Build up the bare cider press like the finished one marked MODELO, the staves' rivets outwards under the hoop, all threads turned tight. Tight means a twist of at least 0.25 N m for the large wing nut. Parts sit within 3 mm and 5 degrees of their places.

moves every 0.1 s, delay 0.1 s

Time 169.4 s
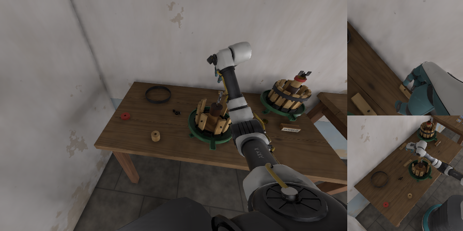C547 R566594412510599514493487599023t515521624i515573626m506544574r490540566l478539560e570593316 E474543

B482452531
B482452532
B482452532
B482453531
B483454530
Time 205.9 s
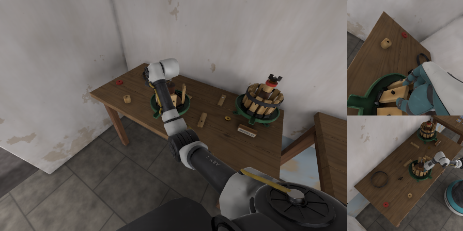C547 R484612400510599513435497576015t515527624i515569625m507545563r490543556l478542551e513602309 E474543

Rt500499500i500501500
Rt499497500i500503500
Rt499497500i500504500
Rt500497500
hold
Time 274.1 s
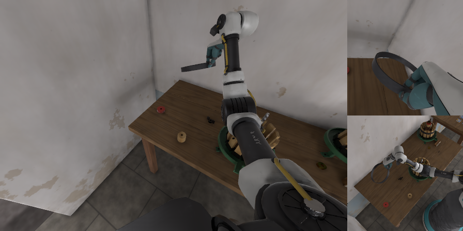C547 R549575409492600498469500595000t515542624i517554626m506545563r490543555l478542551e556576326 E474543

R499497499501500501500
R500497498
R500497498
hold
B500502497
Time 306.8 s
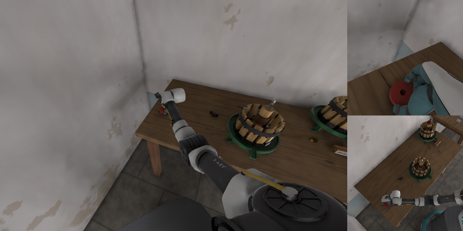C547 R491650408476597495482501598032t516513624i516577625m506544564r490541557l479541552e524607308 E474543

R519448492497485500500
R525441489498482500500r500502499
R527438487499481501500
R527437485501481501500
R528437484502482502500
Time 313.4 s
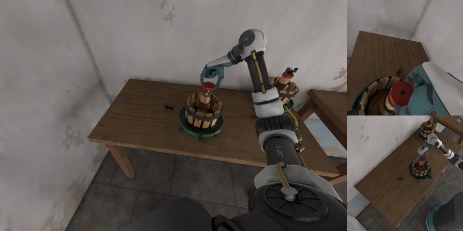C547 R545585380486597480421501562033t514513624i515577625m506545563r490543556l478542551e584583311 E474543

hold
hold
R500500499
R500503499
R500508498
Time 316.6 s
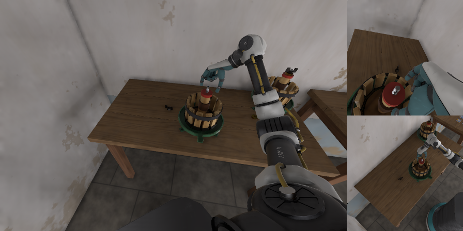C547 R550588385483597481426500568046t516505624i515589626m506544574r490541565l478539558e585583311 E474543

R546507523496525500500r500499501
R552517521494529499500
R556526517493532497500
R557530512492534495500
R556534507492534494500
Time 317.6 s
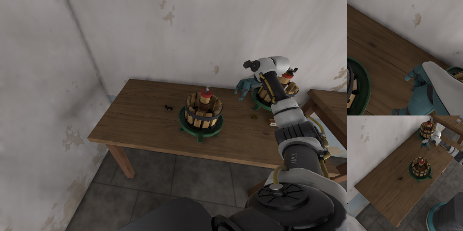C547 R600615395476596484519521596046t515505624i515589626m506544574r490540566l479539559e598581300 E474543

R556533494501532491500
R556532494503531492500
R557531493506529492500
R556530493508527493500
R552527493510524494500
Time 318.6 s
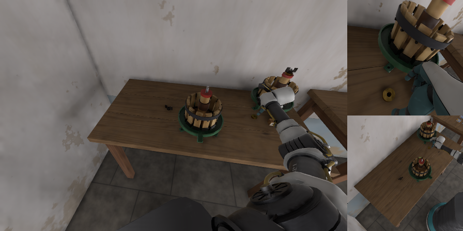C547 R643639393489599513580501560046t515505624i515589626m506544574r490540566l479539559e600588294 E474543

hold
hold
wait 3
R498498497
hold
hold
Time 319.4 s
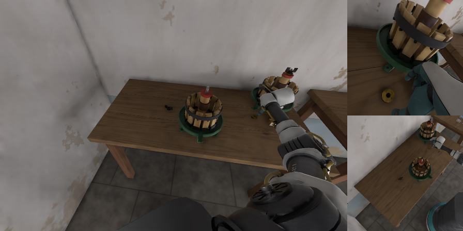C547 R643640393489599513580501560046t515505624i515589626m506544574r490540566l479539559e600588294 E474543

hold
R497501501t499504500i500496500
R495507503i500490500
R493518507t500504500
R492525508t500504500i500497500
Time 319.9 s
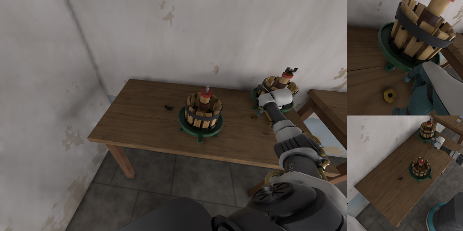C547 R642643394489599513580501560039t515509624i515581626m506544574r490540566l479539559e596590297 E474543

R492528507501500500500i500499500
R494525503t500504500
R497518499t500499500i500499500
R498510497500500499500t501505500i501493499m500500499r500500499
R499503497t500502500i500499500m499500500r499500500
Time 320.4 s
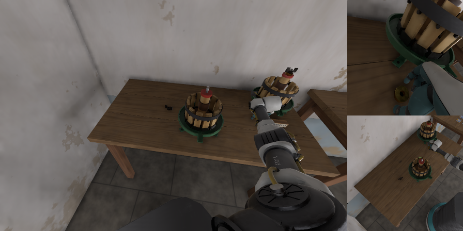C547 R640654397489598514580500560034t515512625i515578626m506544574r490540566l479539559e585593305 E474543

Rt500507499i500494499m500500499r500500499
Rt500501500i500503500m500500501r500500501
Rt500501500i500503500r501500500
Rt500499500
R499498496t500505500i500495500
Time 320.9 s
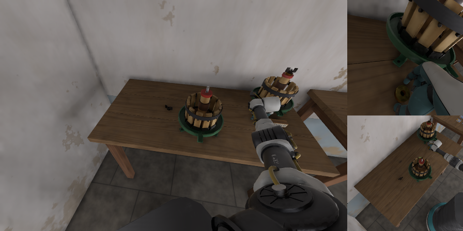C547 R640655397490599514580500560031t515515624i515578625m506544575r491540566l479539559e584592307 E474543

Ri500495500r499500500
R499497496i500495500
Rt500504500i500495500
Rt500504500i500495500
Rt500504500i500495500
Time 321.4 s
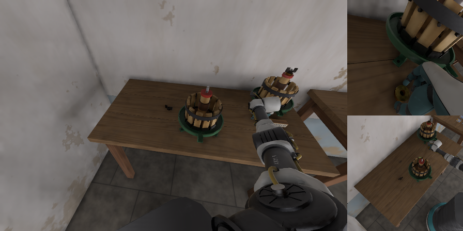C547 R640654397490599514580500560023t515520624i515571625m506544575r490540566l479539559e585593306 E474543

Rt500504500i500495500
Rt500504500i500495500
Rt500505500i500499500
R499497496t500504499i500496499m500500499
Rt500508498i501491497m500500497r500500497l500500498
Ri501490497
R498497496t500509498i501490498m500500497r500500497l501500497
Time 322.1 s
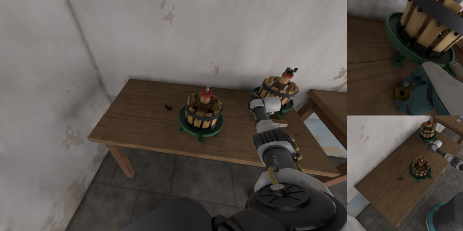C547 R640654396490599514580500560018t516523624i515567625m506544573r490540565l479539558e585593305 E474543

Rm500500497r500500497
Rm500500497l501501498
Ri501491498m500500497r500500497l500500498
R498493498
R498489498m500500497r500501497l500500498
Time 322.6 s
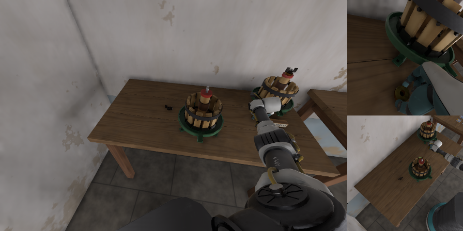C547 R640654396490599514580500560017t515523624i515567625m506544568r490540561l479540555e586593304 E474543

R497481498500499500500
R496476497499498501500m500500497r500501498l500501498
R490471497498496502500
R482469498497493502500m500501497r500501498l500501498
R471465500495489503500
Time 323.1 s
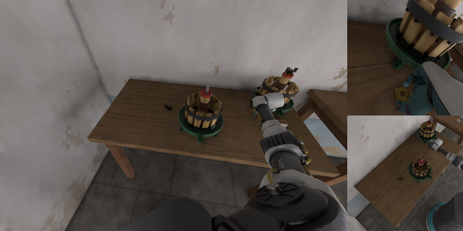C547 R638646396488599512578502562018t515523624i515567625m506544565r490541558l478541552e593592299 E474543

R462461501494485505500
R452458501493481506500r500502499
R447458500493478506500
R444459498494476506500
R443458498495474506500
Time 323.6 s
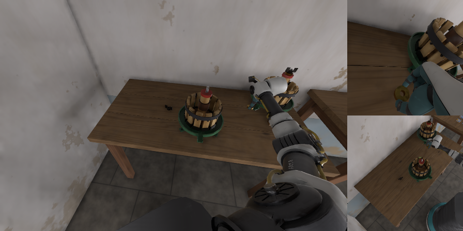C547 R618629397480598497558514580018t515523624i515567625m506545563r490543556l478541551e597586298 E474543

R443458497496473505500
R443458496498472505500
R444457494500471505500
R446456493501470505500
R447455491503468504500
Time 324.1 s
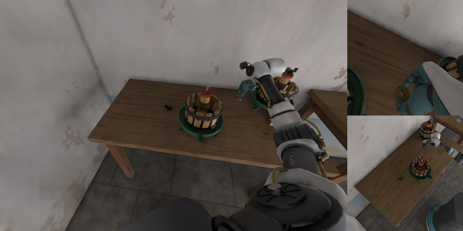C547 R594612395477596484521521596018t515523624i515567625m506545563r490543556l478541551e596583301 E474543

R446454490505467504500
R448454488507467504500
R448454486508466504500
R449456483509465503500
R449459481509466502500
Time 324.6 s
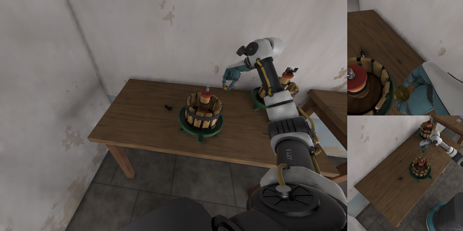C547 R567590390482597481463511592018t515523624i515567625m506545563r490543556l478541551e590580308 E474543

R451467479509468502500
R455475478507471501500
R465487480505477501500
R475497484503484501500
R486503489501491501500
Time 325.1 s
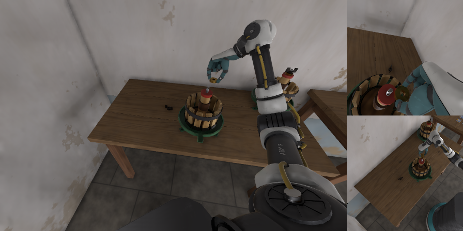C547 R548578382489598486425501566018t515523624i515567625m506545563r490543556l478541551e584581313 E474543

R494504494
R498502497
R499500499500500500500
hold
hold
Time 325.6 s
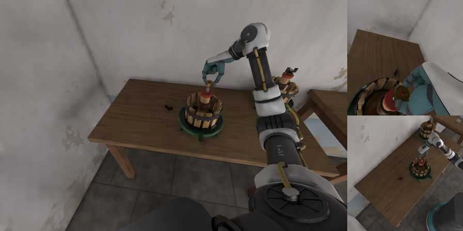C547 R545580380489598486421500562018t515523624i515567625m506545563r490543556l478541551e584582312 E474543

Rt502509499l500501500
hold
hold
R500499499
hold
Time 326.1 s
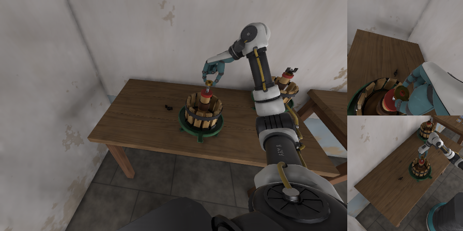C547 R545580380489598486421500562018t516523625i515567625m506545563r490543556l478542551e584582312 E474543

hold
R500498499
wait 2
R499499499
R499502499500500499500
R498505499
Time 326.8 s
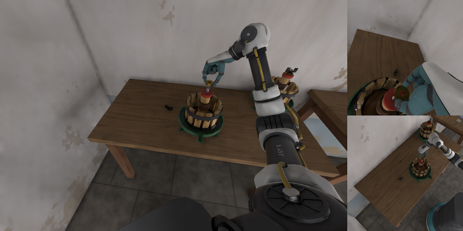C547 R545581380489598486421500562018t516523625i515567625m506545563r490543556l478542551e584582312 E474543

R498507498
R499506498500500499500
R500506498
R500505499
R499504499
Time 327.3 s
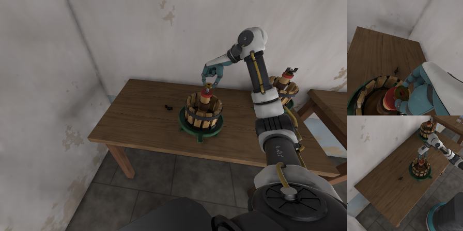C547 R545584380491599486421501562018t516523625i515567625m506545563r490543556l478542551e584583311 E474543

Rt499509498
hold
hold
R499501499
R499504499
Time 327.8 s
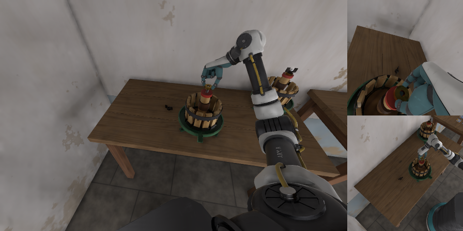C547 R545586380491599486421501562018t515523625i515567625m506545563r490543556l478542551e585584311 E474543

R499508499
R500510499
R500510499
R499510499
R499506499500500500500
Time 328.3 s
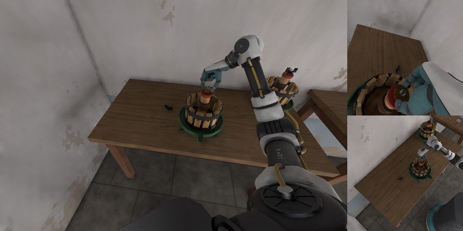C547 R545591381490599486421501562018t515522625i515566625m506545563r490543556l478542551e586586309 E474543

R499504499
hold
hold
R499498499
hold
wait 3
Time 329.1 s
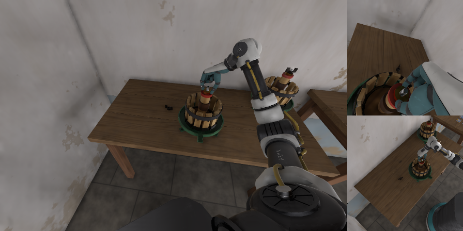C547 R545592381490598485421501562018t515522624i515566625m506545563r490543556l478542551e586586309 E474543

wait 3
Rt501509498i501493498
Rt500504499i500497499
Rt500499500i500501500
Rt500498500i500502500
Rt500496500i500504500
Rt500492500i500512500m500499503r500498502l501499502
Rt500494500i500510500m500499506r500499504l500499502
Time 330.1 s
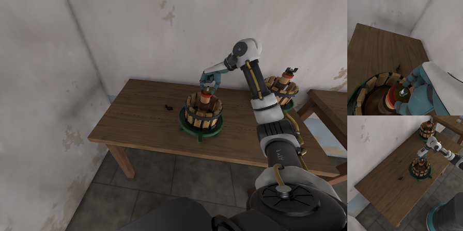C547 R545592381490598485421501562026t515517624i515571625m507545563r490543556l478542551e586586309 E474543

Rt500498500i500508500r500497504l501498505
Ri500502500m500500506r500499506l500499503
R500495499m500500506l501499505
R501490500r500500504l501499504
R502481504500502501500
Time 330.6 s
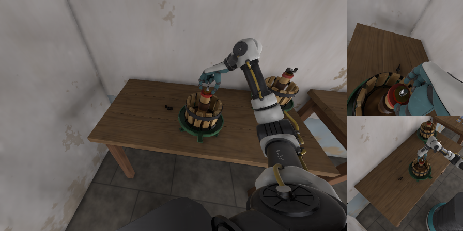C547 R545591381490598486421501562031t515515624i515579625m506544573r490540564l479540558e586586309 E474543

R501473508501505501500r500500502
R498471517502509501500m500500501
R494475525503514501500
R487488533502519501500
R479501539501522500500
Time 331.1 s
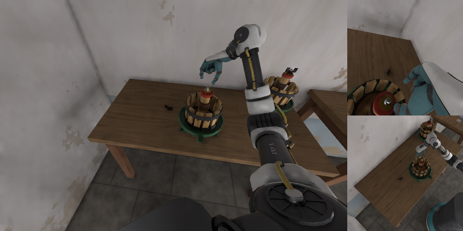C547 R544581389487599489430499572031t515515624i515579625m506544574r490540566l479539559e578583315 E474543

R469516540500523498500
R461528537498523496500
R455538530497522494500
R453544524496521493500
R453548517497520492500
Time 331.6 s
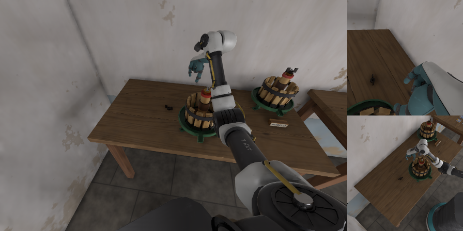C547 R529592406488599491460504592031t515515624i515579625m506544574r490540566l479539559e551587322 E474543

R455550512498520491500
R455554509500520491500
R458555507502520492500
R460557505504520493500
R465555504506519495500
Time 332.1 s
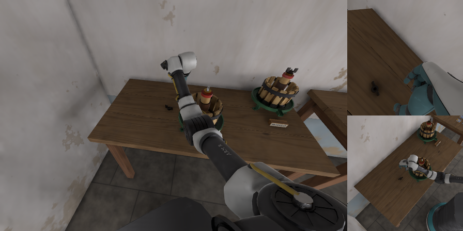C547 R507619413498600491496508600031t515515624i515579625m506544574r490540566l479539559e523594317 E474543

R472546502507515497500
R481534501507511499500
R489519500505506499500
R495509499503503500500
R498502498501501500500
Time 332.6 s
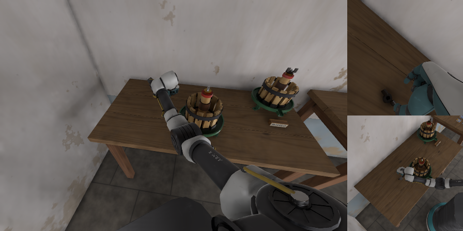C547 R498635414500600500512500599031t515515624i515579625m506544574r490540566l479539559e515597313 E474543

R500499498
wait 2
R500499499t500501500i500499500
R500504499t500503500i500497500
R500511498t500507499i500493499m500500498r500500498l500500499
R500521498t500502500i500499500m499500500r499500500l500500501
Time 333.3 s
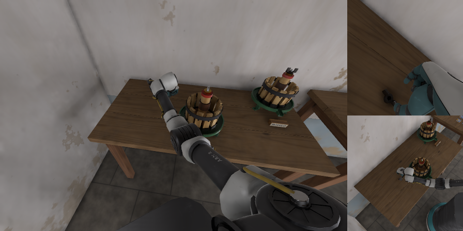C547 R498636414500600500513500599029t515517624i515577625m506544574r490540566l479539559e515598312 E474543

R500527498500499499500t500506500i500495500m500500499r500500499l500500499
R500529498t500501500i500499500m500500501r500500501l500500501
R500526498t500506499i500494499m500500498r500500499l500500499
R500522498t500498500i500502500m500500501r500500501l500500501
R500517498
